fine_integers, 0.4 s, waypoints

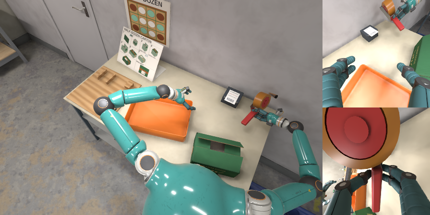R 667 -247 142, 47 76 -44, 10 -54 -84, 16, tips 0 -16 145, 12 17 147, -12 16 146. L 533 152 246, 49 -57 -66, -82 -56 -14, 95, tips 0 57 145, 12 -56 146, -12 -56 146. Base. Camera -134 79 1117, 53 21 -83, 36 -93 -1
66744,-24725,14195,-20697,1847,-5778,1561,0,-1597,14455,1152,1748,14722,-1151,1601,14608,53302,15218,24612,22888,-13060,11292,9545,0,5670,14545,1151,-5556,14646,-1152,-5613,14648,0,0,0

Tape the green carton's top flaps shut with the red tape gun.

67157,-25942,14819,-22482,-1735,-8402,93,0,1003,13150,1152,-955,13422,-1151,-479,13665,56194,5609,23935,22141,-12717,11847,9562,0,5648,14513,1152,-5588,14642,-1152,-5601,14632,-9,27,-1
